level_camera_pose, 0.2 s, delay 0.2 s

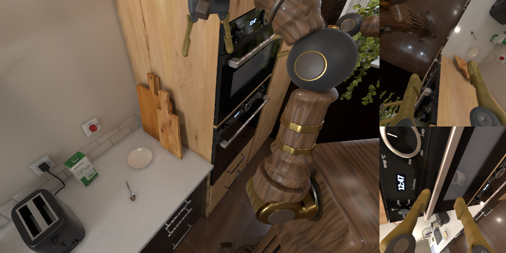R 331 355 763, -76 47 45, 40 88 -26, 54. L 36 237 506, 0 100 0, -100 0 -8, 100. Camera 1901, -3 72 69, 100 4 0
R583589441424547545540588474054 L509559376500600500400500492100

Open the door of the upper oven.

R581592447422538550529592475054
